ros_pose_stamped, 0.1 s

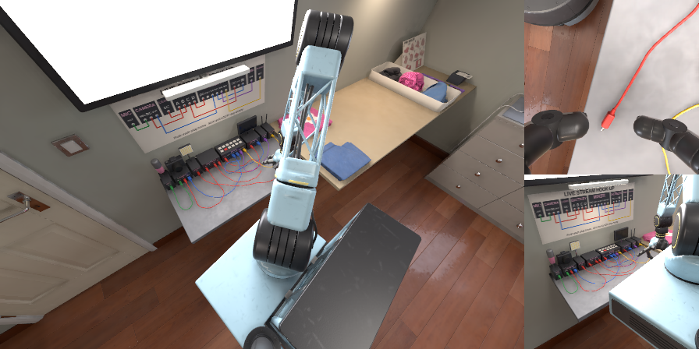R 374 -418 83, 2 1 -100, 100 6 2, 43, tips 0 -34 158, 30 125 157, 0 32 160, -30 125 157. Base. Camera -10 152 995, 41 -42 -81, -72 -69 0
pose: {position: {x: 0.3739, y: -0.4185, z: 0.0834}, orientation: {x: 0.685, y: 0.729, z: 0.008, w: 0.003}}
gripper: {position: 0.0430}
thumb: {thumb_x: 0.0000, thumb_y: -0.0343, thumb_z: 0.1577}
index: {index_x: 0.0303, index_y: 0.1247, index_z: 0.1569}
middle: {middle_x: 0.0000, middle_y: 0.0320, middle_z: 0.1602}
ring: {ring_x: -0.0303, ring_y: 0.1250, ring_z: 0.1568}
base: {forward: 0.0000, left: 0.0000, turn_left: 0.000}

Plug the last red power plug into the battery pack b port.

pose: {position: {x: 0.3811, y: -0.4358, z: 0.0562}, orientation: {x: 0.740, y: 0.672, z: 0.020, w: 0.017}}
gripper: {position: 0.0243}
thumb: {thumb_x: 0.0000, thumb_y: -0.0223, thumb_z: 0.1577}
index: {index_x: 0.0303, index_y: 0.1251, index_z: 0.1565}
middle: {middle_x: 0.0000, middle_y: 0.0220, middle_z: 0.1602}
ring: {ring_x: -0.0303, ring_y: 0.1251, ring_z: 0.1568}
